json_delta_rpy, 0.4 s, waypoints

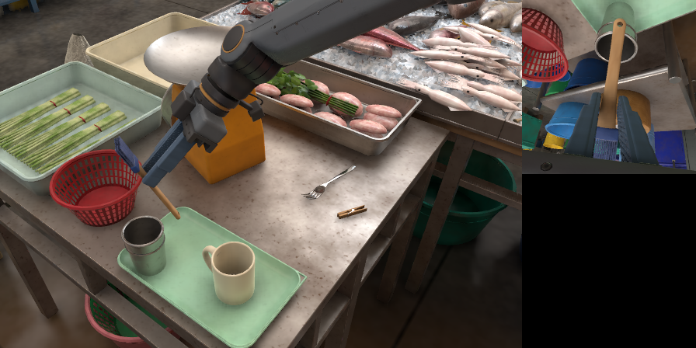R 399 659 237, -9 67 -74, -99 -13 0, 22. Camera -222 556 752, 75 -11 -65, -14 -99 0

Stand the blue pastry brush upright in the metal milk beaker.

{"arm": {"position": {"x": -10.0, "y": 44.0, "z": 25.3}, "rotation": {"roll": 14.4, "pitch": 1.7, "yaw": 6.4}, "grip": 0.00}}
